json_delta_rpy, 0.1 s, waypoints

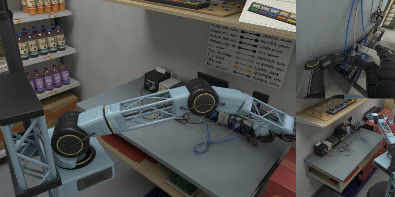R 889 -161 49, 1 82 -57, -18 57 80, 0, tips 0 -14 158, 30 95 176, 0 7 160, -30 94 176. Base. Camera -126 -818 851, 47 73 -49, 85 -53 2

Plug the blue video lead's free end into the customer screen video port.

{"arm": {"position": {"x": 3.9, "y": 3.6, "z": 0.9}, "rotation": {"roll": 6.6, "pitch": 1.2, "yaw": 0.4}, "thumb": {"thumb_x": 0.0, "thumb_y": 11.8, "thumb_z": -6.9}, "index": {"index_x": 0.0, "index_y": 0.9, "index_z": 0.0}, "middle": {"middle_x": 0.0, "middle_y": -16.8, "middle_z": -11.1}, "ring": {"ring_x": 0.0, "ring_y": 0.4, "ring_z": -0.3}}}
